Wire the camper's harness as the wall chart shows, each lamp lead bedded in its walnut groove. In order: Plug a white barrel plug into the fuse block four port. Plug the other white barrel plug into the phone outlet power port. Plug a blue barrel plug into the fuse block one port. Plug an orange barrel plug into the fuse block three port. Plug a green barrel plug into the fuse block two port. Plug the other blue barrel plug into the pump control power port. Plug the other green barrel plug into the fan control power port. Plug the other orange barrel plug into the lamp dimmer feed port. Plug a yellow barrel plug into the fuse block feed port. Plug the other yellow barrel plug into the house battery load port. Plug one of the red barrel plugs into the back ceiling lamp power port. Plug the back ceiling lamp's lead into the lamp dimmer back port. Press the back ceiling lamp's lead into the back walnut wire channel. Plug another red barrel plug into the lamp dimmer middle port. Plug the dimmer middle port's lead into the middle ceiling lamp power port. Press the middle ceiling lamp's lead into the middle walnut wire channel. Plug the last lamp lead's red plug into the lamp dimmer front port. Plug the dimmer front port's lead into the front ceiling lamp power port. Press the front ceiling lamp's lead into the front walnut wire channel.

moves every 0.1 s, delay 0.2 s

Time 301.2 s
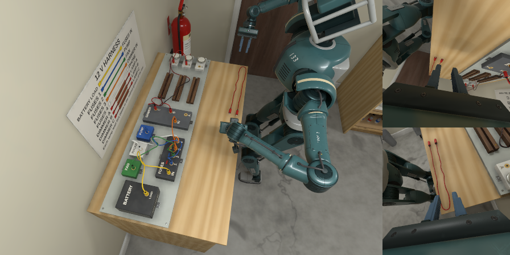C558 R580721521482579441405500530029e661661572 L551721388508579561401500513026e605667308

B499475502
B499476501
B500480501
B500490501
hold
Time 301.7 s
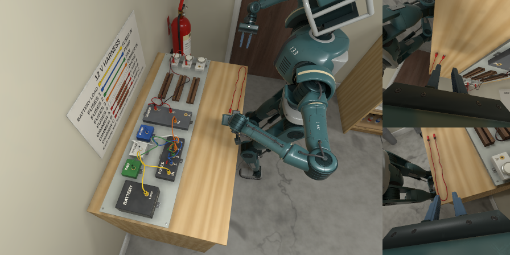C558 R582721532482579441404500530029e662661582 L554721399507579561401500513026e608667318

R500499498500500500500
hold
hold
hold
hold
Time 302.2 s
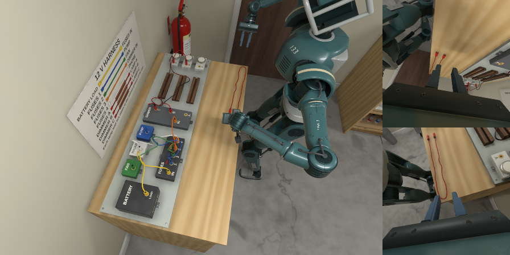C558 R582721533482579441404500529029e663661585 L554721400507579561401500513026e609667321

L499500501500500500489
L494500511499500500500
L488499522497501501500
L480499534495501501500
L474499544494501502500
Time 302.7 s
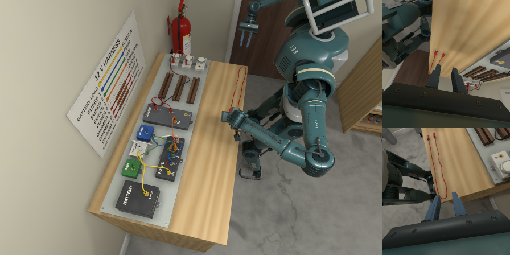C558 R582721533482579441404500529029e663661585 L552721403507580560401500513026e606667321

L472499548494502502500
L472498549494502502500
L472498548494501502500e445488541
L472498549494501502500e450486545
L471498549494501503500
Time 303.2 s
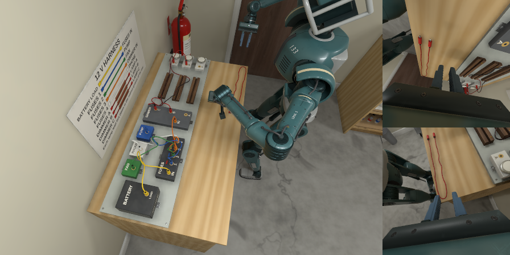C558 R582721533482579441404500529029e663661585 L538720428507586550401499516015e576664334

L471499549494501503500
L471499548494501502500
L471501548494502502500
L472506547495502502500
L472514546496501502500e483504557
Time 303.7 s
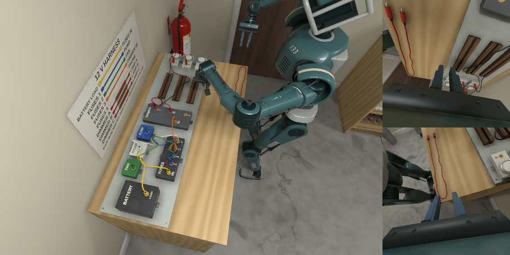C558 R582721533482579441404500529029e663662585 L522720454505592540402497519015e552658361

L473523543e488512554
L474530541498500501500e493518554
L475536537499500501500
L477538533
L482532526
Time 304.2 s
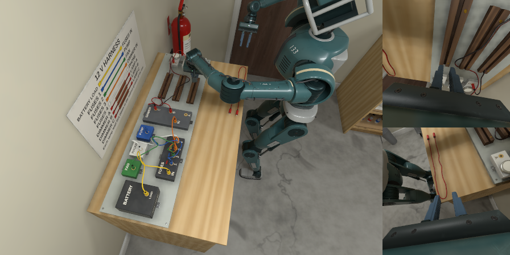C558 R582721533482579441404500529029e663662585 L508731478505594534402497522015e543663393

L487523518
L492513509
hold
hold
hold
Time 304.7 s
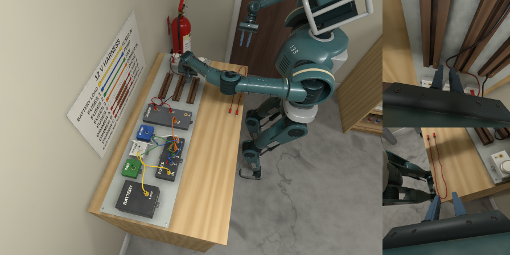C558 R582721533482579441404500529029e663662585 L501744489505594534402497521015e545675413

hold
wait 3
L500503500
L500506501
L500509503
L500510504
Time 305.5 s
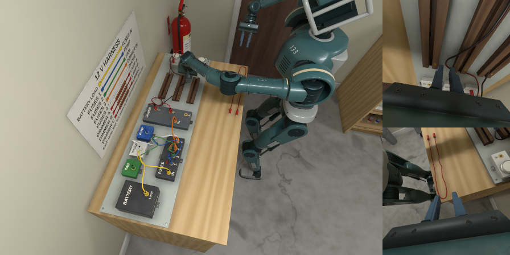C558 R582721533482579441404500529029e663662585 L501744489504594534402496521015e545675413

L501512503
L500511503
L500509503
L500507502
hold
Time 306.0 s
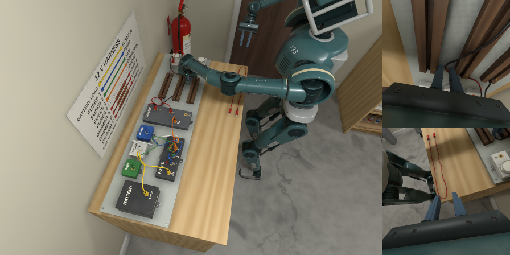C558 R582721533482579441404500529029e663662585 L501749490504594534402497521015e546679416

L500501500
hold
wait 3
L500501500
L500502500
L500503500
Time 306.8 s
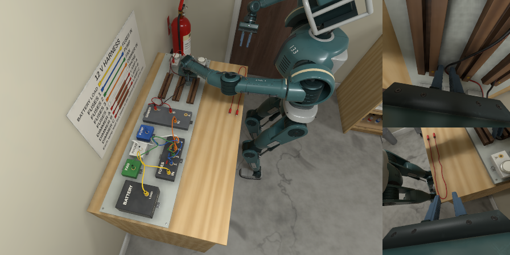C558 R582721533482579441404500529029e663662585 L501751491504594534402496521015e546680417

L500503500
L500500500
hold
hold
hold
hold
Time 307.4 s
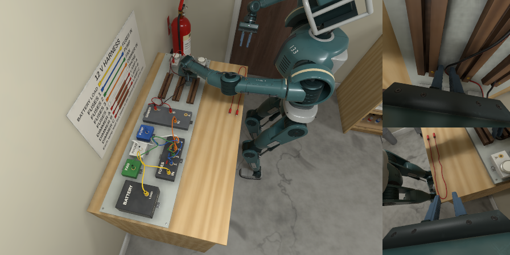C558 R582721533482579441404500529029e663662585 L501752491504594534402497521015e547680417

hold
L500500501
L500500501500500500485
hold
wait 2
L500498500
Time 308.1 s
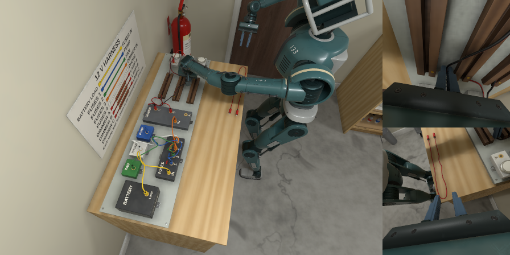C558 R582721533482579441404500529029e663662585 L501752491504594534402496521003e547680418

L500487500
L499473499
L499458496499499501500
L500449492497499503500
Re501500500 L499448488495500504500e495462484
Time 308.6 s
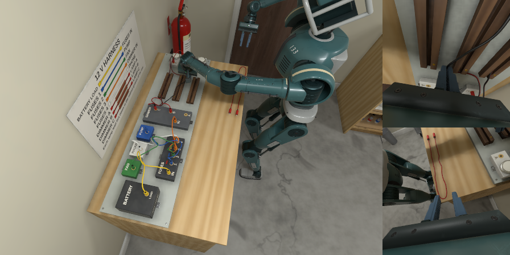C558 R582721533482579441404500529029e663662585 L501744491504594534402496521003e546677416

L498451485495499505500
L498452482494499506500
R498500499501500500511 L498453481493499506500
R490501493503500501500 L498452482493499506500
R479502486507500501500 L498453482494499506500e505468491
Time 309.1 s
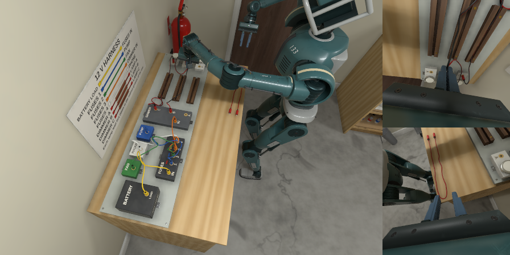C558 R582721533482579441404500529029e663662585 L500716483493597525403488520003e543658406

R465503477511500501500 L498453482494499507500e507467491
R455503470515500502500 L498454482493499507500e509470492
R451503467516500503500 L497453481493499507500e509472495
R451503468516501503500 L496458480494499506500e509476494
R451503468516501503500 L492476476495499505500
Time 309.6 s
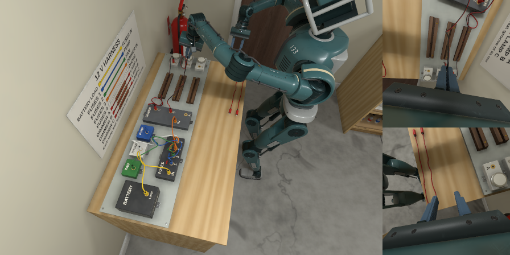C558 R565722521480588456404493528040e643674587 L499690473480597513405478520003e547641401

R450503468516501504500 L486498472496499504500
R449503467516501503500 L482519471
R450503467516500503500 L482530474500500501500
R451502467516500503500 L482534476500500501500
R453502469516500503500 L483534477e496515485
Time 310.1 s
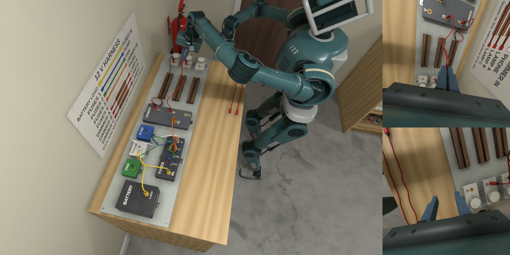C558 R538723503475595484406480526040e602684572 L492686459473596506406472520003e548636394

R461502475513500502500 L483534477e497514487
R473502482509500501500 L483533476500500501500
R486501492505500501500 L483533477
L484533478
R500501501 L487526482500500501500
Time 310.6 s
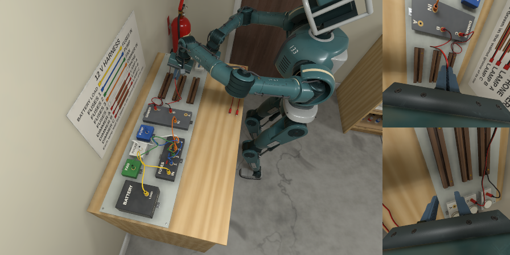C558 R518724489472596506406471520040e578681547 L483705446472596506406471521003e546646385

L491519487
L495509492
hold
hold
hold
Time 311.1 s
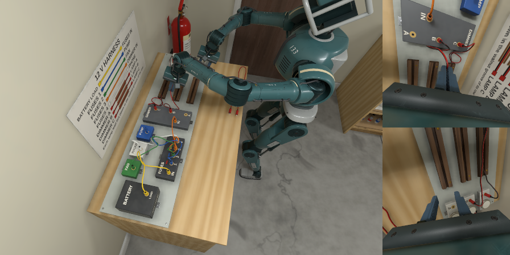C558 R518724489471596506407470520040e578681546 L478716439471596506407471520003e545653382

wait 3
R488501503500500501500
R475503507500500502500e496494495
R462504510500500502500e492493488
R452504513501500503500
R448506514501500504500
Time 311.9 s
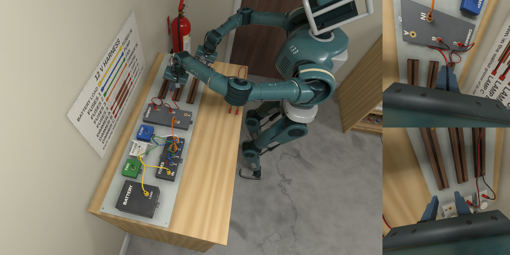C558 R513725491470595506407469520040e577680545 L478716439471596506407471520003e545653382

R450508513501500504500
R462514510500500504500
R476518506
R487518503
R493513501
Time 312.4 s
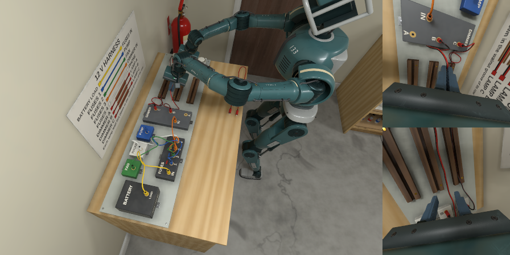C558 R488729497465593508409464520040e571680532 L478716439471596506407471520003e545653382

R498507500
hold
R500500500
hold
hold
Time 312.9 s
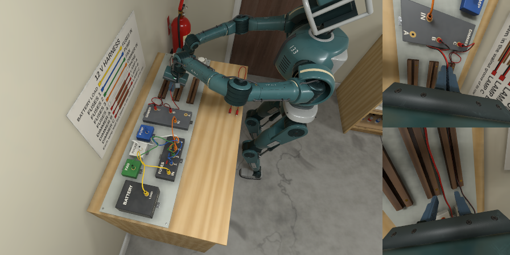C558 R484735498464593508409463520040e571682528 L478716439471596506407471520003e545653382

hold
hold
R501501501500500500480
R501502501
hold
R501500500500500500472
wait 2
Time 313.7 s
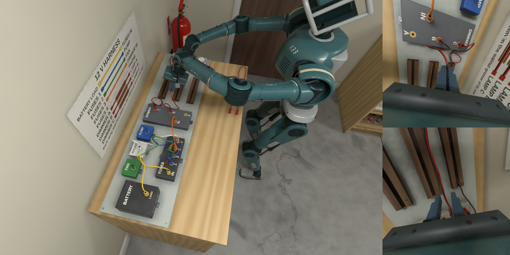C558 R484736499464593507409463520020e571683529 L478716439471596506407471520003e545653382

hold
hold
R500500501 L500500501
R501500502500500499500 L501501502
R503501503 L501502503
R505501503500500498500 L501505503
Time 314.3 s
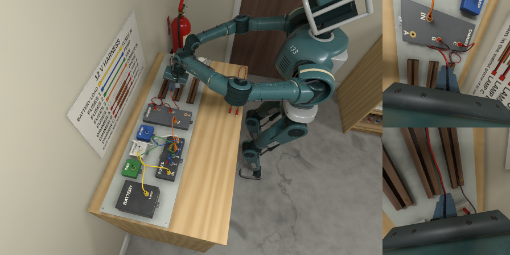C558 R485736499464593508409463520004e571683529 L478716439471596506407471520003e545653382

R507503505500500497500 L501511503
R507505505499500497500 L501518503
R507509506499500498500 L501528503e498508505
R507511507500500498500 L501536503
R506513507500500497500 L501542502
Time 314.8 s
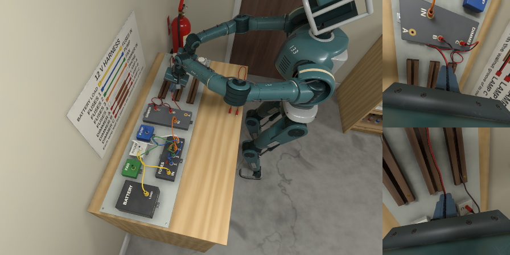C558 R487737501468594507408467520004e572683531 L479720441471596506407471521003e545655383

R506513506e501502504 L501544501
R504510504499500498500 L500536501
R503507504 L500526500500500500500
R502504501 L500513500
hold
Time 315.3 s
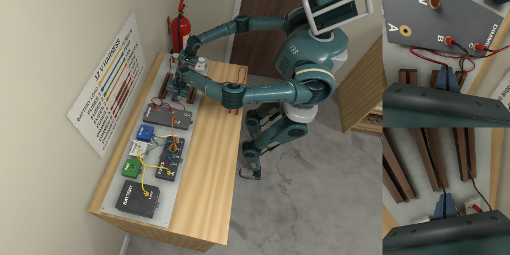C558 R490743504472596506406471520004e573685534 L479742442472596506407471521003e543665386

R500500500 L501500500
hold
hold
hold
hold
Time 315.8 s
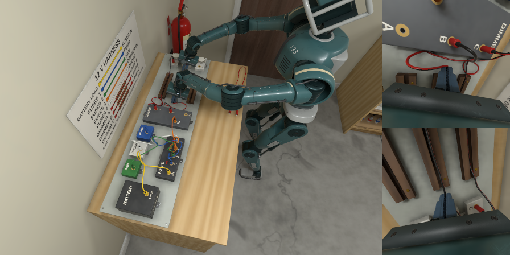C558 R491744505472596506406472520004e574686534 L479745442472596506407471521003e543667387

L499500499
L499500498
L500500497
L500500496
L499500496
R500500500 L500500500
L500500501
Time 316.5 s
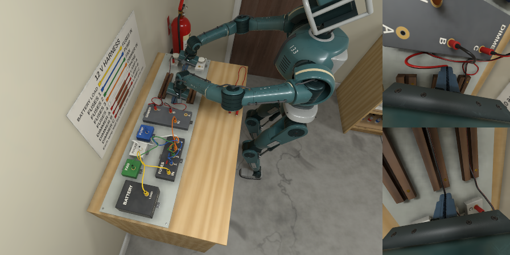C558 R491744504472596505406471520004e573686534 L479745441472596507407471521003e543667386

hold
hold
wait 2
R500502501 L500502500
R500504501 L500505500500499499500
R500506501 L500508500
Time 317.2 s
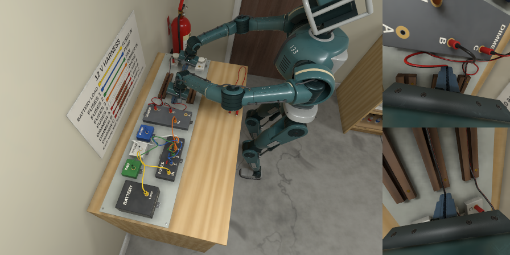C558 R491744504472596506406471520004e573686534 L479745441472596506407471521003e543667386

R500507501 L500509500
R501508501 L500508500
R501507501 L500507500
R500506501 L500507500
R500506501 L500507499
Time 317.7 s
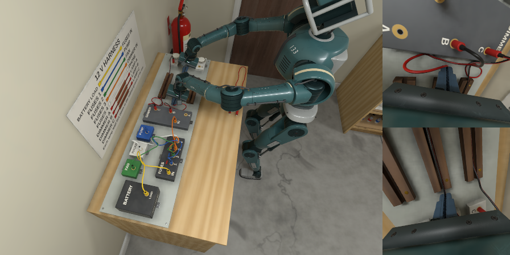C558 R491748504472596506406472520004e574687534 L479749441473596506406472520003e543669387

R500506500 L499506499
R500504500 L499504499
hold
hold
R500501501500500500513 L500501499500500500514
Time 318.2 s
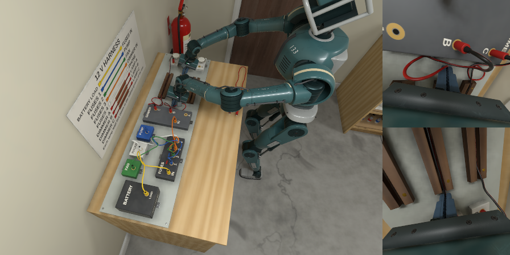C558 R491750505472596506406471520004e574689533 L479752442472596506406472520003e543671388

hold
hold
R501501499
R502500499 L502501500
R503494498 L504495499
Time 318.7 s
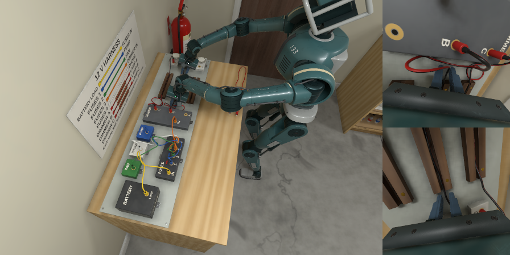C558 R491750505472596506406471520016e574689533 L479751441472596507406471520016e543671388

R505484498 L506486499
R508471498 L508472499
R511463498 L511463499
R513455497e502479516 L514455497e505470484
R516449497e502476517 L517449496e506466483
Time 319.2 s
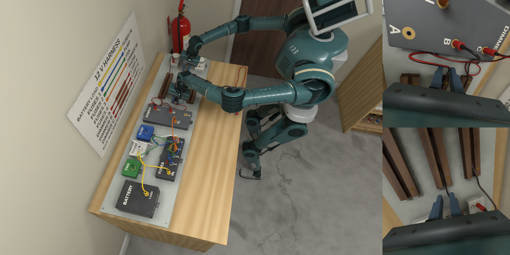C558 R494741504472596506406471520017e575687537 L482743441472596506406471520017e544667384

R522447499499500499500e505478519 L521447494501500499500e509469478
R529451502497500499500e510482524 L527451490503500497500e512476472
R540467508493500499500e521492535 L537466482507500495500e518485459
R550483515489500498500 L546483475510501493500e524497448
R555497520487500497500 L550497472513501491500e529507445
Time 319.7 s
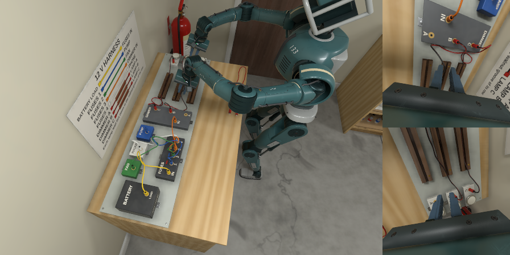C558 R506715504472596502406472521017e578676548 L494717437474596510406473519017e548651372

R555505521486499497500 L552505470514500490500
R555508521486499497500 L552508469514500490500
R557508521485500497500 L552508468514501490500
R557508521485500497500 L552508468515501490500
R556508521485499497500 L552508469515500489500
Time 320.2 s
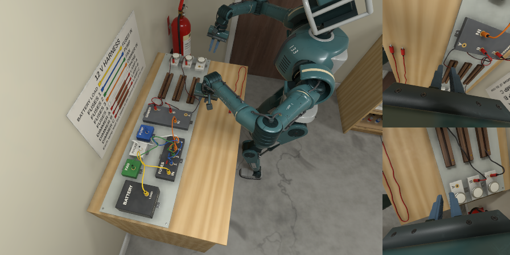C558 R535715515475595479405481526017e601680572 L521716421489594533402483514017e566655343

R556508521485499497500 L551508469514500489500
R555507521485500497500 L549507470514501491500
R556506521485500497500 L541506475512501492500
R554506520486500497500 L530504482508500494500
R543505517488500498500 L516503490504500496500
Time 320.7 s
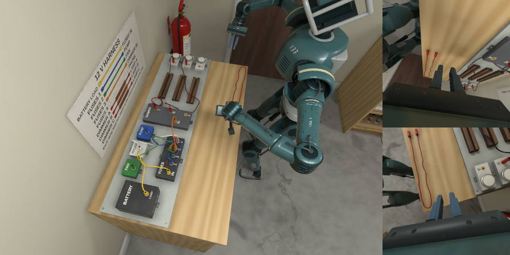C558 R565719527479586454405493529017e640676586 L548720405504582557401496512017e597666323

R530503513491500499500
R515502507
hold
hold
hold
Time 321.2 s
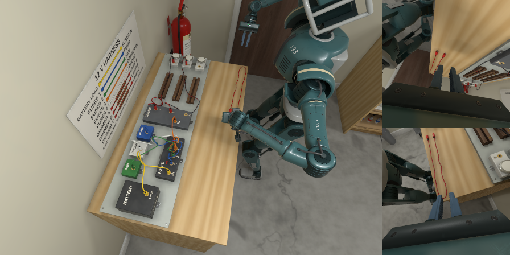C558 R583721534481579441405499530017e664660584 L554721401508579561401500512017e608668321

L497500503500506502511
L495499507499512505500
L491498512498519507500
L489498515497524509500
L488498517497527510500
Re500500499 L488498516497527510500e461489517
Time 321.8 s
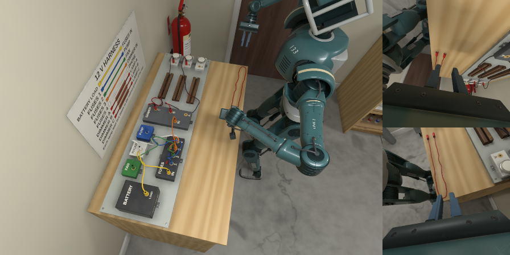C558 R583721534481579441405500530017e663660584 L552720404513580558404495529028e600667322

L488498516497527510500
L487497516497526510500
L487498516497526510500
L487498515497526510500
L486498515497526510500
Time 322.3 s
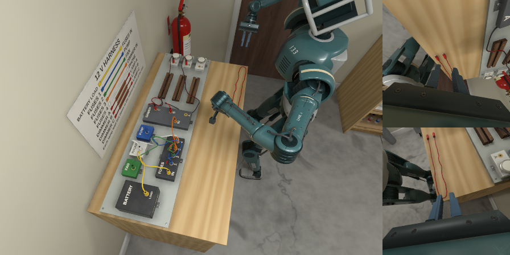C558 R583721534481579441405500530017e663660584 L545719413524587543433482572028e579661332

L486498515497526510500
L486498516497527510500
L486498516497526510500
L486498515497526510500e480490526
L485497515497526510500
